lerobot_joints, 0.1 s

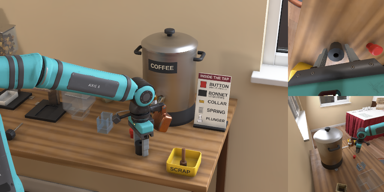R joints 54 -9 125 0 65 5, 334 -377 818, 0 0 -100, 86 51 0, 56. Base. Camera -1035 -530 1731, 89 9 -46, 9 -100 -2
{"j1.pos": 54.1, "j2.pos": -9.5, "j3.pos": 124.5, "j4.pos": 0.0, "j5.pos": 64.7, "j6.pos": 5.1, "grip.pos": 51, "forward.pos": 0.0, "left.pos": 0.0, "turn_left.pos": 0.0}

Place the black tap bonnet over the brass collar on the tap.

{"j1.pos": 54.0, "j2.pos": -9.4, "j3.pos": 124.5, "j4.pos": 0.0, "j5.pos": 64.7, "j6.pos": 5.1, "grip.pos": 14, "forward.pos": 0.0, "left.pos": 0.1, "turn_left.pos": 0.0}
